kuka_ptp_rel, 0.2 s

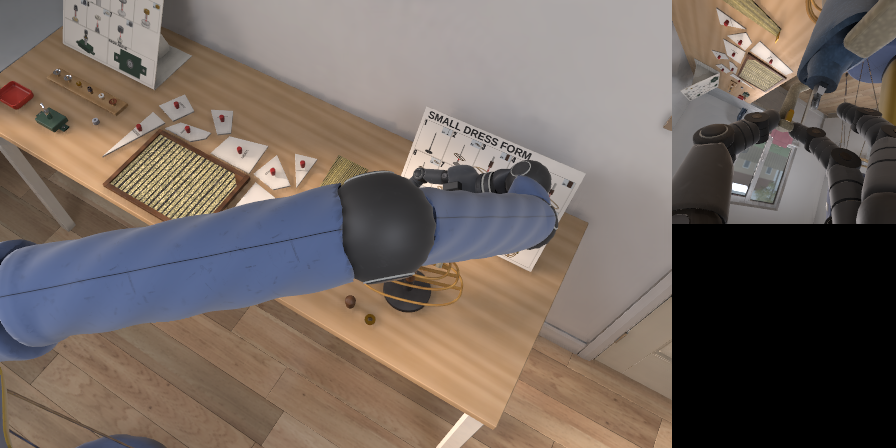R joints 40 112 -107 67 52 82 -24, 237 -971 1135, 46 65 -60, -89 36 -30, 37, tips 0 -16 178, 15 71 178, -15 16 180. Torso joints 856. Base. Camera -326 -639 2087, 50 -17 -85, -32 -95 0

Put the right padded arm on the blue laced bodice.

PTP_REL {A1 4.80, A2 -0.92, A3 -2.74, A4 -2.73, A5 -1.04, A6 2.90, A7 -0.97}
GRIP(22.5)
